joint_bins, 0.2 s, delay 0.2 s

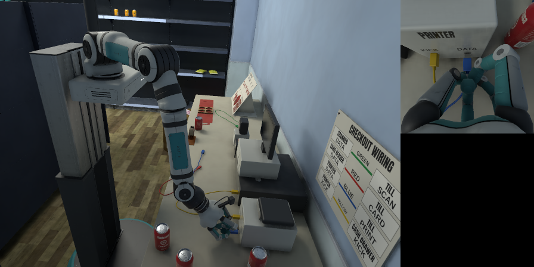R joints 40 82 85 -54 -35 162, 600 -302 35, 68 3 -73, -60 -56 -57, 16, tips 0 17 120, 19 -10 106, 6 6 134, 14 -18 88, -7 -3 134. Torso joints 981. Base. Camera 511 -938 760, -5 88 -46, 99 9 5

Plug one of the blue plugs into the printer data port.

127 128 126 127 129 130 22 128 128 128 128 128 128 128 128 128 128 128 128 128 128 128 128 128 128 128
